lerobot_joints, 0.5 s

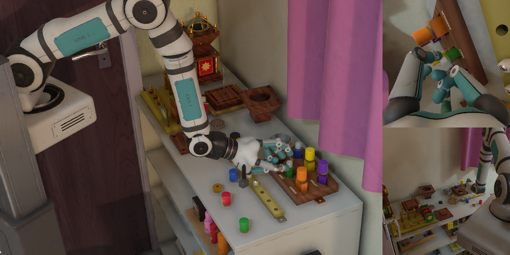R joints 50 59 113 -11 -56 -102, 502 -464 70, 69 -57 -45, 54 81 -21, 30, tips 0 -26 147, -22 7 87, -9 -14 111, -15 21 147, -39 -13 146. Torso joints 766. Base. Camera -594 -1286 1115, 57 61 -55, 69 -72 -8
{"j1.pos": 49.9, "j2.pos": 59.5, "j3.pos": 112.7, "j4.pos": -10.9, "j5.pos": -55.7, "j6.pos": -101.9, "grip.pos": 19, "thumb_x.pos": 0.0, "thumb_y.pos": -26.2, "thumb_z.pos": 146.9, "index_x.pos": -21.5, "index_y.pos": 7.3, "index_z.pos": 87.2, "middle_x.pos": -9.4, "middle_y.pos": -14.1, "middle_z.pos": 111.4, "ring_x.pos": -15.5, "ring_y.pos": 21.5, "ring_z.pos": 146.9, "little_x.pos": -38.7, "little_y.pos": -13.0, "little_z.pos": 146.5, "t1.pos": 766.2, "forward.pos": 0.0, "left.pos": 0.0, "turn_left.pos": 0.0}

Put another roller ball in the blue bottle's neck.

{"j1.pos": 65.3, "j2.pos": 60.4, "j3.pos": 107.3, "j4.pos": -62.8, "j5.pos": -55.7, "j6.pos": -93.5, "grip.pos": 20, "thumb_x.pos": 0.0, "thumb_y.pos": -26.1, "thumb_z.pos": 146.9, "index_x.pos": -20.1, "index_y.pos": 6.6, "index_z.pos": 93.4, "middle_x.pos": -11.5, "middle_y.pos": -16.4, "middle_z.pos": 104.8, "ring_x.pos": -15.0, "ring_y.pos": 21.8, "ring_z.pos": 146.9, "little_x.pos": -38.6, "little_y.pos": -13.0, "little_z.pos": 146.4, "t1.pos": 766.1, "forward.pos": 0.0, "left.pos": 0.0, "turn_left.pos": 0.0}
